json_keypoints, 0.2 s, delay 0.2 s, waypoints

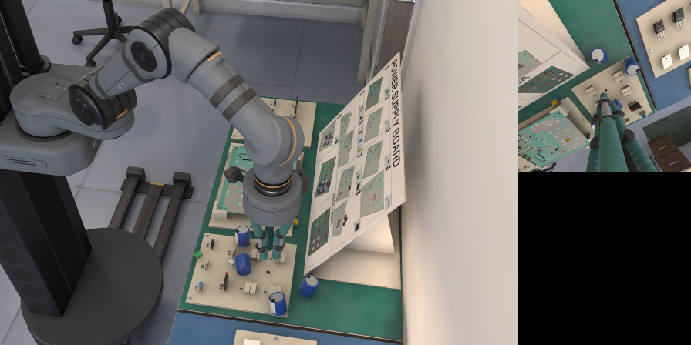R 580 -230 872, -1 0 -100, 23 -97 -1, 13. Base. Camera 655 -861 1775, -10 67 -73, 99 15 0
{"arm": {"points": [580.8, -230.5, 992.2, 576.0, -214.2, 872.3, 583.4, -246.0, 872.1]}, "base": [0.0, 0.0, 0.000]}

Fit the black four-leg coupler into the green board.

{"arm": {"points": [586.7, -241.1, 980.2, 585.6, -225.0, 860.1, 585.3, -257.7, 860.2]}, "base": [0.0, -0.6, 0.000]}
